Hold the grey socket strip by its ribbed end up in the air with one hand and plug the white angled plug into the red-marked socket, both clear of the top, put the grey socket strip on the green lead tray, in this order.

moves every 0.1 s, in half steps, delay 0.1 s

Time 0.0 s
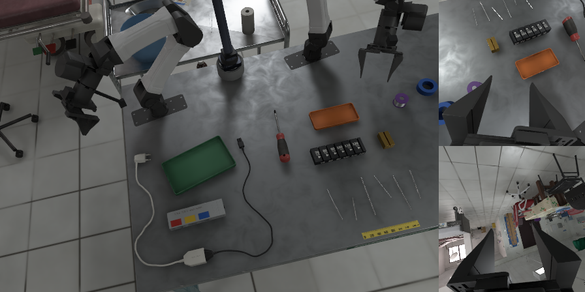C561 R371724390444565448564494423075 L593726423476577441408501539075

hold
R507500493503492500500
R522502483508480500500
R541506468515464502500
R562510455522450504500
R573510447525438507500
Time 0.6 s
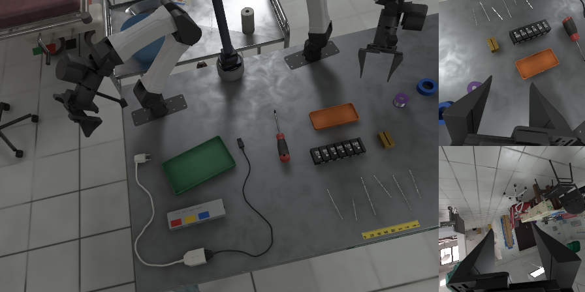C561 R374725387449567445571496430075 L593726423476577441408501539075

R579512441528432507500
R585514439529428508500
R589516438529426508500
R592516438528426507500
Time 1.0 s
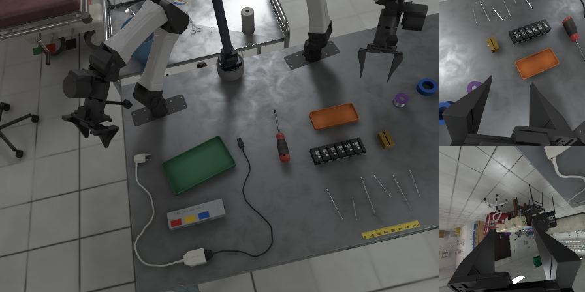C561 R387727377470574440592507462075 L593726423476577441408501539075

R594514439527424508500
R591514439525424510500
R588514439522424510491
R586518440522424510500
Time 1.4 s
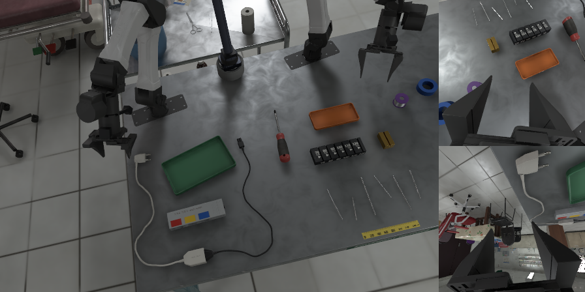C561 R403730366494582443599513509075 L593726423476577441408501539075

R589522441519422509500
R592522444518422508500
R593520445517422506500
R593516442515420505500
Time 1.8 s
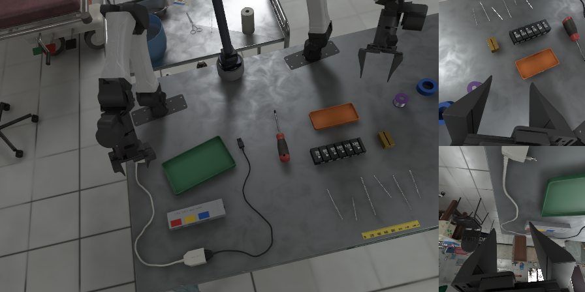C561 R418734357513589455584514552066 L593726423476577441408501539075

R594512439514420503500
R594512439514420503500
R593514442513420502500
R593518445513420502500
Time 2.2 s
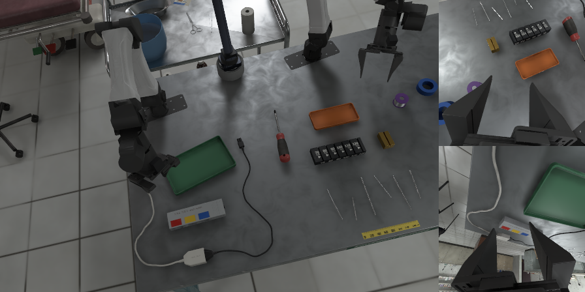C561 R433736347527592473551511585066 L593726423476577441408501539075

R592520444511420501500
R589522446511422501500
R582522450511426501500
R568520459510440499500
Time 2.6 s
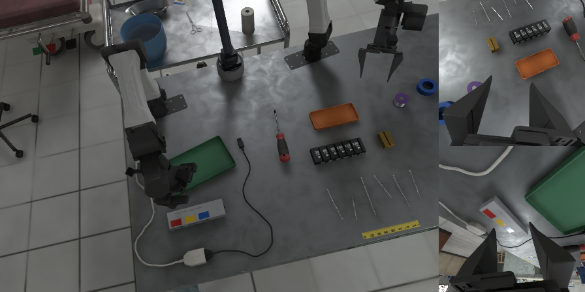C561 R448739337534594493507505600066 L593726423476577441408501539075

R552516469507454499500
R536512478506470497500
R523508484504482499500
hold
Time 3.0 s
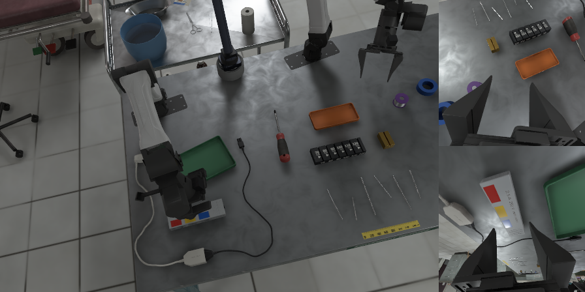C561 R457741332533594507478500598066 L593726423476577441408501539075

R510504496
R509504498
hold
hold
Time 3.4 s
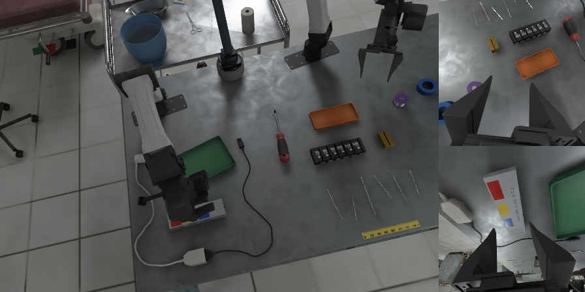C561 R458741331533594509475500597066 L593726423476577441408501539075

R506506500501496499500
R506520503506494503500
R507538505510494505500
R505556509513494505500
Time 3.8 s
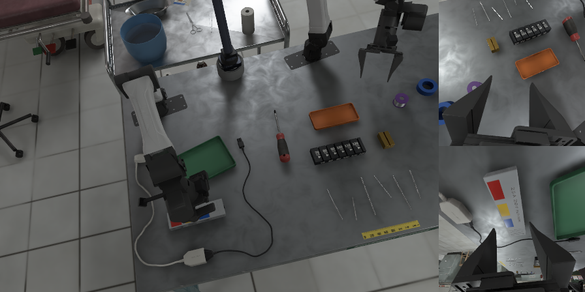C561 R458742331532594510474499596066 L593726423476577441408501539075

R501562510510496505500
R500560508506496503500
R500554506
R500540506
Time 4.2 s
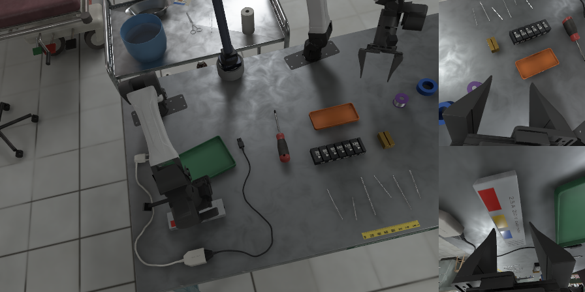C561 R458751332531594515472494596066 L593726423476577441408501539075

hold
R500518506504498502500
R501516504504498502460
R501514504503498503460
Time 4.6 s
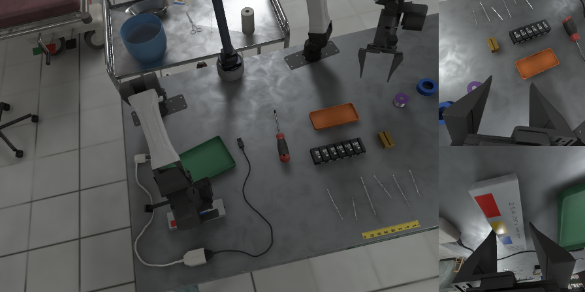C561 R458753332531594515472494596065 L593726423476577441408501539075

R500512503501498501460
R501512504503498503490
R501512504503498503490
R501510504503498503490
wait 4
R500476503500498500500
R498442504497500497500
R500420521497502500500
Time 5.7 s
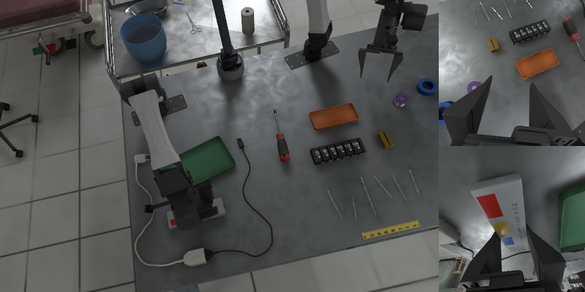C561 R458753332530594516472493596050 L593726423476577441408501539075

R508410541496502501500
R521422565491504502500
R533446589490506504500
R538474617494510505500
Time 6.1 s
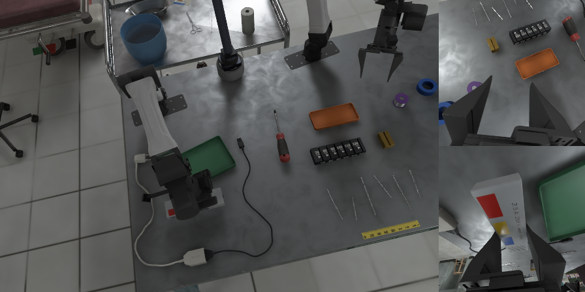C561 R459743338529594515474493596050 L593726423476577441408501539075

R538490625498512507500
R536496626498512507500
R537494624497512506500
R538494622496512501500
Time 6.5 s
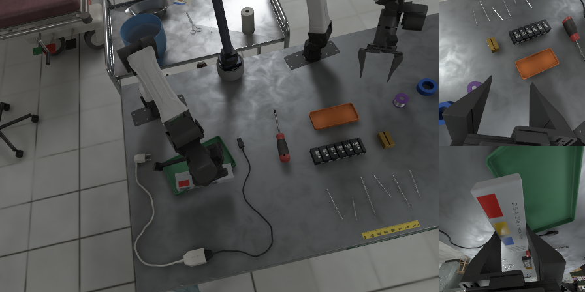C561 R466741358527596512479493598050 L593726423476577441408501539075

R541494622494512500500
R541496622496514498500
R541498622496514498500
R541498625497514497500
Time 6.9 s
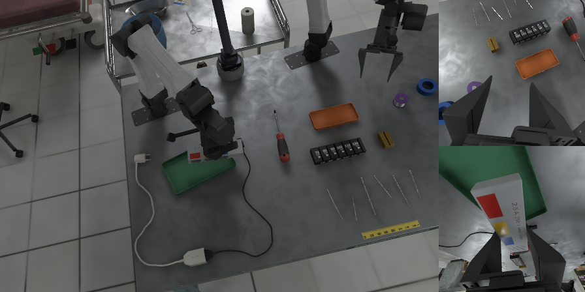C561 R472741379527596509485495599050 L593726423476577441408501539075

R544496625499514496500
R545496627499514493500
R545498621500514492500
R537504609500512492500
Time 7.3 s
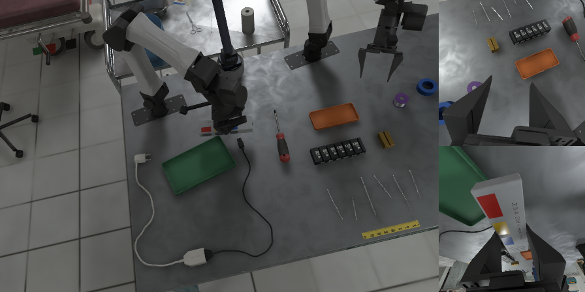C561 R479741400529596507493495600050 L593726423476577441408501539075

R530510592500510492500
R517526563500508494500
R508540536500506500500
R503544516
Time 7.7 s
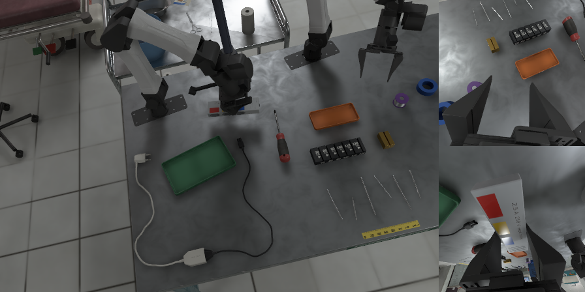C561 R484744417532595507498494600050 L593726423476577441408501539075

R504544504
R503542500
R500538500
R499528499
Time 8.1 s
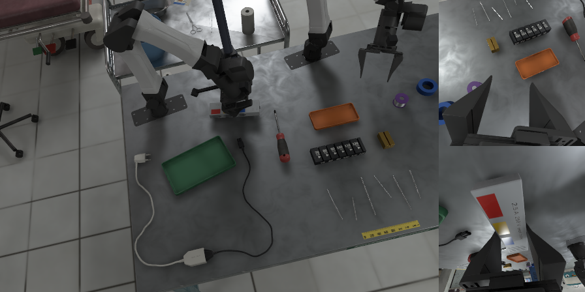C561 R484750419531595506499494600050 L593726423476577441408501539075

R499520499500500500500
hold
R500514500499500501516
hold
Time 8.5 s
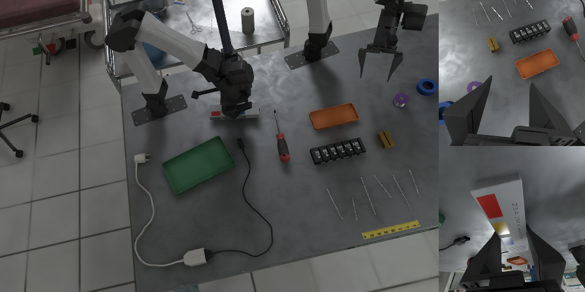C561 R484753419531595506500493600050 L593726423476577441408501539075

R499512499
hold
hold
hold
R499494499499500499500 L487504501497512497500
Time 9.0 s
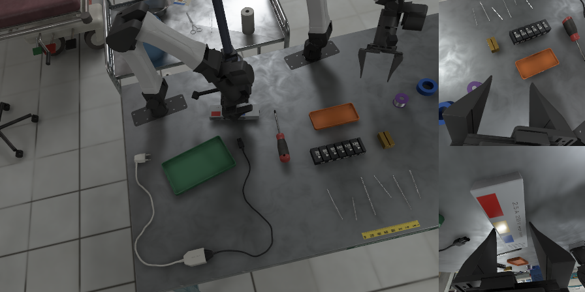C561 R484753419531595506499494600066 L593726423476577441408501539075

R499478499 L472510501496524493500
R499464499500500497500 L456514502494540487500
R501452499 L443514500491554481500
R507442499497498494500 L438512497487564474500
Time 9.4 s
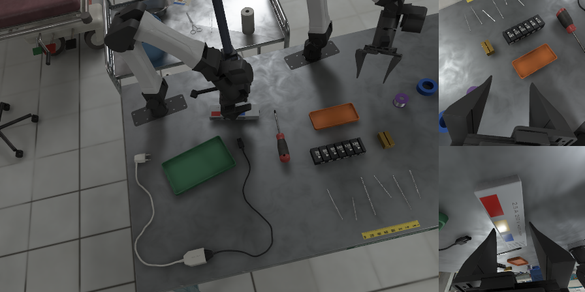C561 R483751419530595506500493600066 L589727423473577442415509552075

R504436496 L437510496486568470500
R489440488499498499500 L438512494483568467500
R471448483499496501500 L439514496482570465500
R449466476498498504500 L438512494480570466500
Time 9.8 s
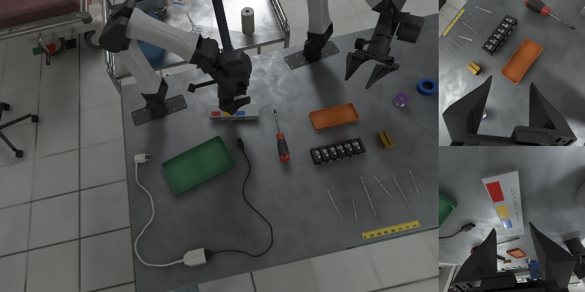C561 R482742418531595506499494600066 L579728422465577447445528578075

R436484474497498506500 L435512497479570468500
R432494473497498506500 L431512498479570468500
R430504474498496507500 L432514497477570469500
R429508475501496507500 L434514498477570472500
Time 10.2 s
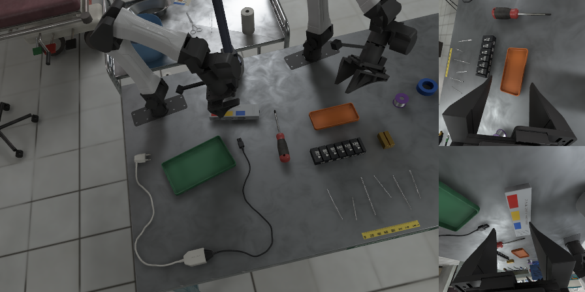C561 R473739413528596504498497600066 L568730421458578454487545588075

R429508475501496507500 L435514497476570473500
R429504475 L435516500476572473500
R429502475500496503500 L434516498473572473500
R432502476500496503500 L435516497471572475500
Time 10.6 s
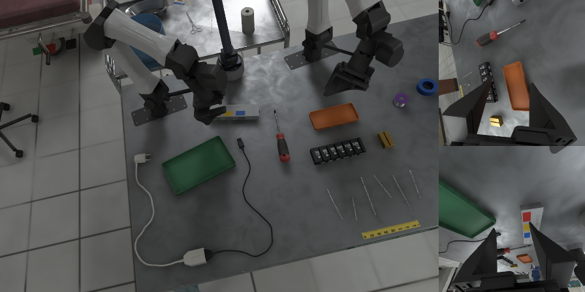C561 R462740407525597504496497600066 L557732421452579462530556577075

R433504477501496504487 L435514494471570475491
R433504477 L435512491471570477500
R432506478 L434510490470570479500
R433506477503496500500 L437508487468570480500
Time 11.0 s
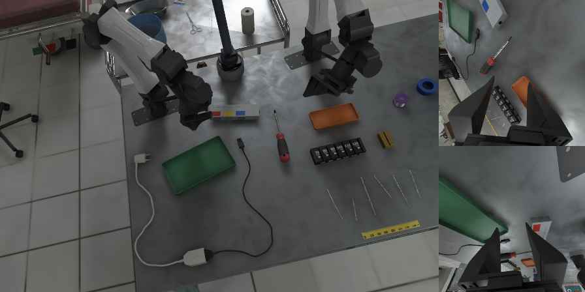C561 R451740402524597503495498600053 L546734421448580470564560548066

R433506477 L437508487467570481500
R433508477506496500500 L438508486467572481500
R432508478 L437508487465572483500
R436502474504496499500 L437510487467570484500
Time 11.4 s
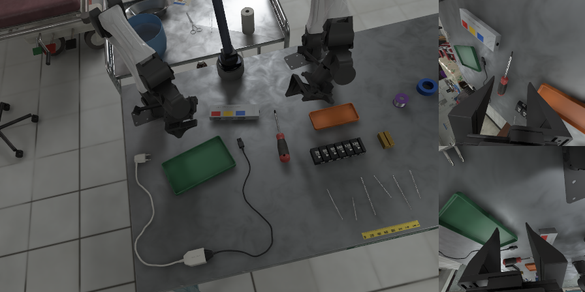C561 R442741397524597504494498600053 L537735420445581477581558511066

R438498470502496496500 L435512488465570486500
R439498469500496494500 L437512490465570488500
R439498466499496493500 L437510490464572490500
R438500464499496493500 L434510490465572491500
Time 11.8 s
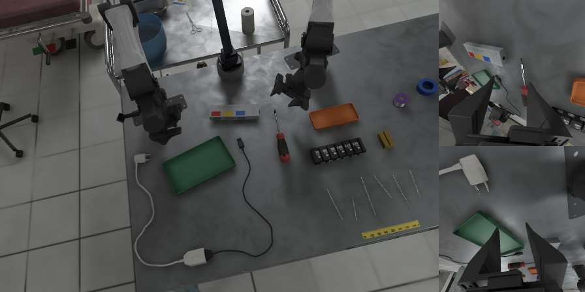C561 R430741392525597505493497600053 L525738420444581486579548461066

R438502464499496493500 L433512488465572491500
R438500464499496493500 L430510488464572493500
R442498466498496491500 L431508490463572495500
R448498469 L432506491463572495500
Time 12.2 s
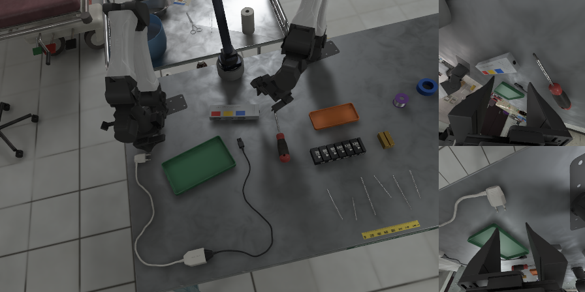C561 R420742386528596505491498600053 L514740419443582494556534424066

R453498475497498494500 L438508491465570497500
R459498478497498494500 L441510492468568497500
R464498481 L447508492470560497500
R474498483 L457506491476548497500
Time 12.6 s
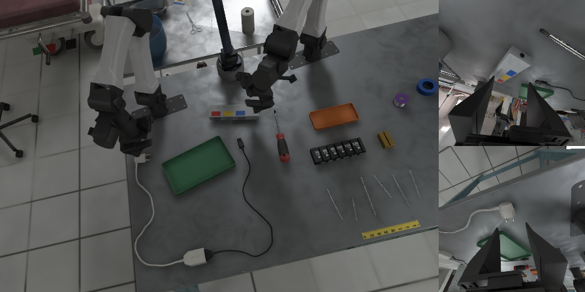C561 R412742383531595504491499600053 L505741419444583502525519405066

R482496486499500496500 L466502493483534499500
R488496490 L478504493489522499500
R492498491 L487504495493512498500
hold
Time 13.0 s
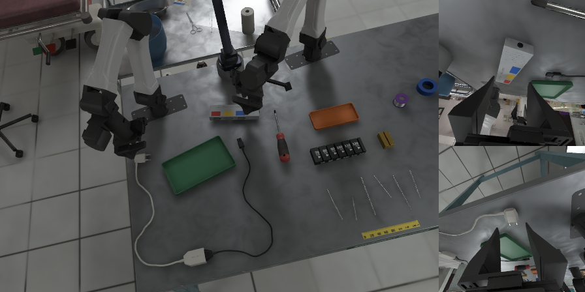C561 R408742381532595504490499600053 L499742419445583506502508400066

L493500495497504500500
hold
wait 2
R511516498501500489500 L513518505499508496500
R521534500502500479500 L531536513500514492500
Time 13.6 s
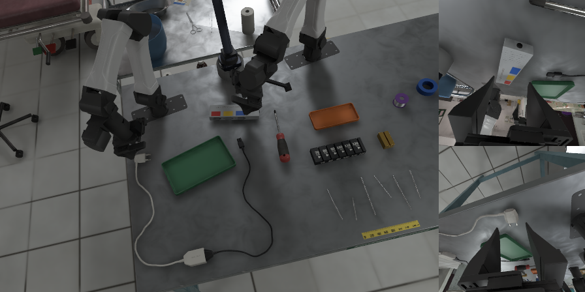C561 R408742381532594504490499600053 L499742419446584506500507400066

R525550504504498478500 L536556516502516490500
R522558507505498482500 L535564514502514490500
R515552505 L524560505
R506542503502500493500 L514548501
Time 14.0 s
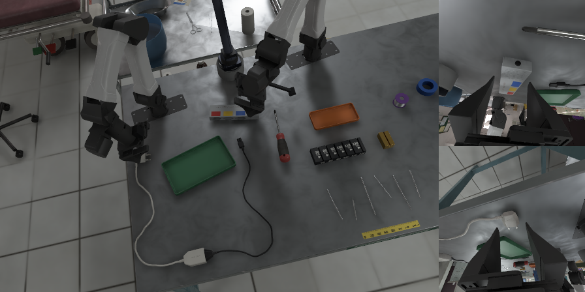C561 R412749381542590506490498599053 L504749420450586510492507401066

R503528503 L507534499
R501518501 L507524499
R503512503
hold
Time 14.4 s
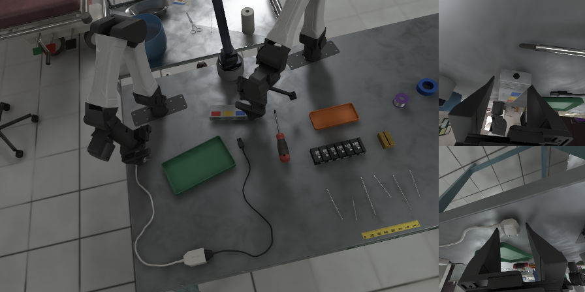C561 R412753381544590506490498599053 L504754420450586510491507401066

R503508503
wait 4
R497504497503500500500 L502506496503498500500
R495502494506498503460 L499504493504496502460
R493500493504500504460 L498502491504496502460
R494500487500500503461 L498498491501496501460
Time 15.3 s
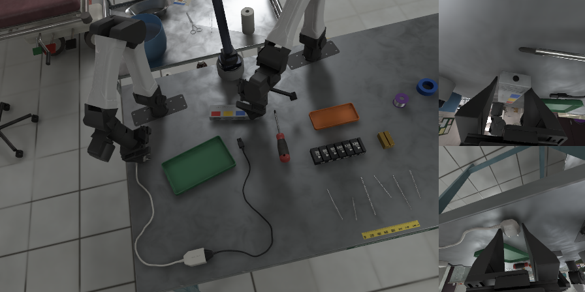C561 R412753381543590508489496599039 L505754421450586511492508401055

L496498493500498503490
L496498493500498503490
L496498493500498503490
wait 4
R492478488494498503500 L492472488497498506500
R493454490491496505500 L487444485494500508500
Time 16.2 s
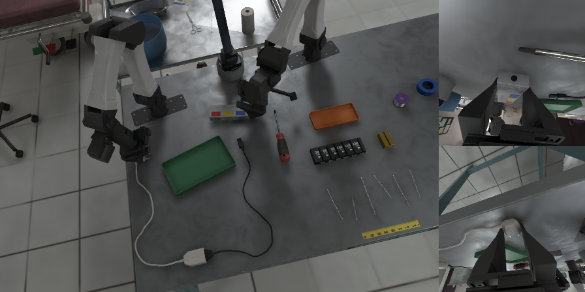C561 R412753381543590509490495599034 L505754420450586511493508401050

R512434495490488509500 L484418482491504508500
R534424504488478516500 L483400475485510508500
R564434520487462525500 L477394456477522507500
R586446532486450529500 L470396438467532506500
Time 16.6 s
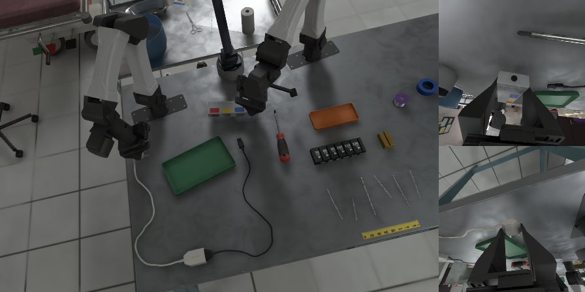C561 R413745381539592508484498599034 L504746419450586511490507401050

R599446534479446530500 L465396423457544504500
R603442536472446526500 L462408416453550502500
R606440536466450520500 L460440409450554502500
R607440532464452514500 L459472405450552502500
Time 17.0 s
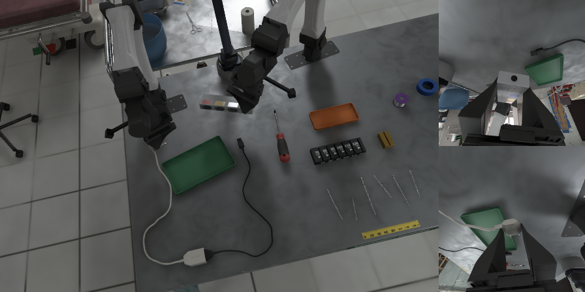C561 R429736385521598505454506589034 L500730408450587503469486406050

R599442526463456507500 L463492412455548501500
R588448520466462501500 L468496421459542502500
R569460513473472497500 L473492435466532504500
R552470507478480496500 L478488447474522504500
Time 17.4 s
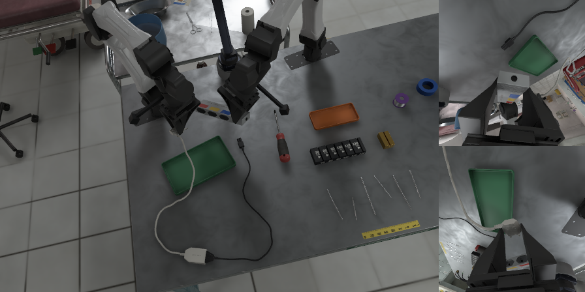C561 R446728390516598491431518570034 L495728395451587497444466424050

R534480504485488495500 L482488460481514503500
R523484501 L487488468
R514486498 L493488477490504504500
hold
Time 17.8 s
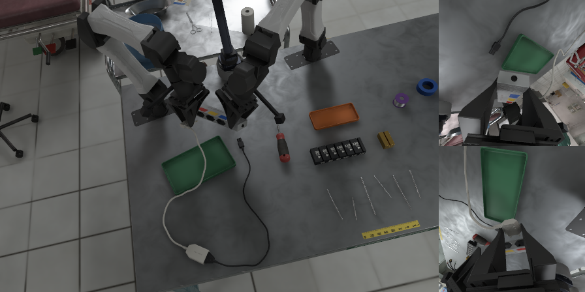C561 R452725392517597485424523561034 L493728390451587494437460434050

L494488481
hold
hold
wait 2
R507490505494494508500
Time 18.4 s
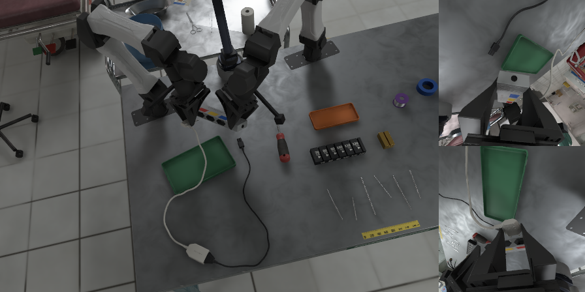C561 R452725392517597485424523561034 L493728390451587494436459435050

R506494516494488517500
R507504529495486521500
R507514531496488520500
R514514530
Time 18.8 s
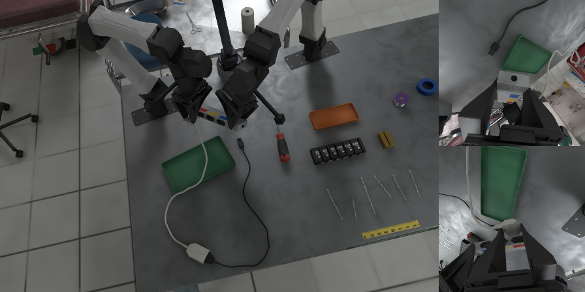C561 R452725394511598483419518556034 L493728390451587494436459435050

R517516525497498506500
R513514518
R508510509
hold
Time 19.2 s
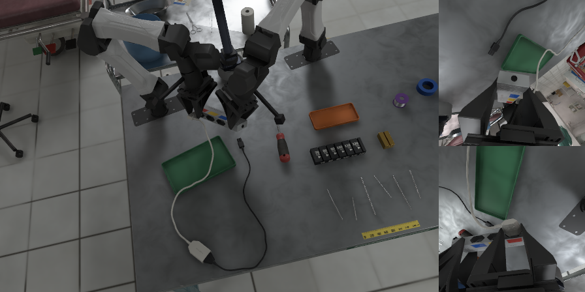C561 R455727399507598482417516553034 L493728390450587494436459435050

hold
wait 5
R507500499497502500500
R510496496496502498500
R507500499494502500500
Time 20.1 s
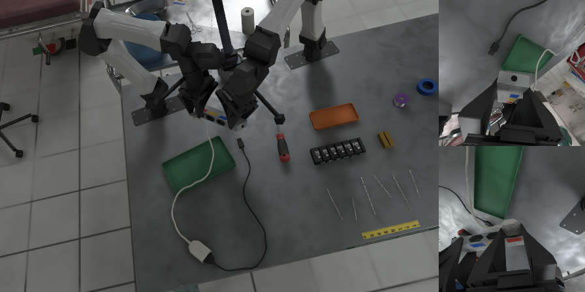C561 R456727399507598482417516553034 L493728390450587494436459435050

R504504499496502501500
R504508502496502501500
R506508500
R504510502
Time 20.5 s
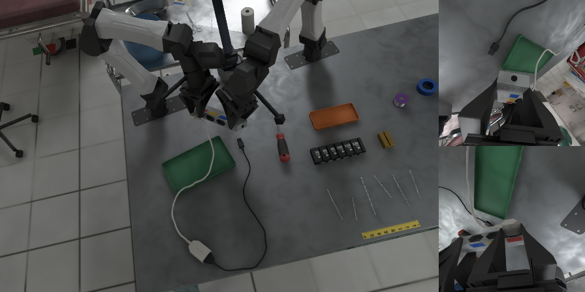C561 R456728399506598480417516554034 L493728390450587494436459435050

R506510503
R507512507
R509512510 L492486480491500505500
R515514516507498496500 L482472465485498511500
